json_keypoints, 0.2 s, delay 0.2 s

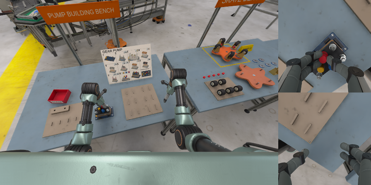R 523 -213 122, 0 0 -100, 81 -59 0, 69, tips 0 -44 146, 12 43 147, -12 43 146. L 462 267 94, 7 4 -100, -55 -83 -7, 8, tips 0 12 145, 12 -13 147, -12 -14 146. Base. Head 0 56. Camera 124 0 777, 55 0 -83, 0 -100 0
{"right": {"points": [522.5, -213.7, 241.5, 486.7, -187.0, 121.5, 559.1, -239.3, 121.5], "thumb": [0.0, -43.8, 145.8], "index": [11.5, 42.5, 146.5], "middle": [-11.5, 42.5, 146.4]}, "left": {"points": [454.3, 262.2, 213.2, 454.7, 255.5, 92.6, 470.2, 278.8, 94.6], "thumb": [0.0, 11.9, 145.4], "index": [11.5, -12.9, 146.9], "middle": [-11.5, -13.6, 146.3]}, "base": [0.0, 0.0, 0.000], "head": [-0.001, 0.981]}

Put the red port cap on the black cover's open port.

{"right": {"points": [522.8, -213.8, 241.2, 487.0, -187.1, 121.2, 559.4, -239.4, 121.3], "thumb": [0.0, -43.8, 145.9], "index": [11.5, 42.9, 146.5], "middle": [-11.5, 42.9, 146.4]}, "left": {"points": [454.8, 262.1, 207.9, 454.6, 254.6, 87.2, 471.3, 279.5, 89.4], "thumb": [0.0, 13.8, 145.5], "index": [11.5, -14.6, 146.9], "middle": [-11.5, -15.2, 146.4]}, "base": [0.0, -0.1, 0.000], "head": [0.002, 0.981]}
